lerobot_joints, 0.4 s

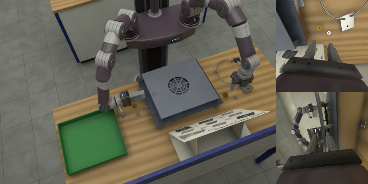R joints 32 68 28 62 -121 -103 -72, 424 -198 119, -1 100 3, 1 3 -100, 30. L joints 14 38 21 73 0 48 -25, 525 304 145, 0 0 -100, 18 98 0, 41. Torso joints 744. Base. Camera 1086 -286 1277, -51 5 -86, 22 97 -7
{"right_j1.pos": 32.4, "right_j2.pos": 68.4, "right_j3.pos": 28.3, "right_j4.pos": 61.9, "right_j5.pos": -120.8, "right_j6.pos": -103.3, "right_j7.pos": -72.5, "right_grip.pos": 31, "left_j1.pos": 14.1, "left_j2.pos": 38.0, "left_j3.pos": 21.2, "left_j4.pos": 72.6, "left_j5.pos": 0.1, "left_j6.pos": 48.2, "left_j7.pos": -24.7, "left_grip.pos": 43, "t1.pos": 744.2, "forward.pos": 0.0, "left.pos": 0.0, "turn_left.pos": 0.0}

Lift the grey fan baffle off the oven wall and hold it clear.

{"right_j1.pos": 30.8, "right_j2.pos": 69.6, "right_j3.pos": 26.4, "right_j4.pos": 59.3, "right_j5.pos": -125.0, "right_j6.pos": -104.7, "right_j7.pos": -70.1, "right_grip.pos": 31, "left_j1.pos": 14.0, "left_j2.pos": 38.0, "left_j3.pos": 21.2, "left_j4.pos": 72.6, "left_j5.pos": -0.1, "left_j6.pos": 48.3, "left_j7.pos": -44.0, "left_grip.pos": 43, "t1.pos": 744.1, "forward.pos": 0.0, "left.pos": 0.0, "turn_left.pos": 0.0}
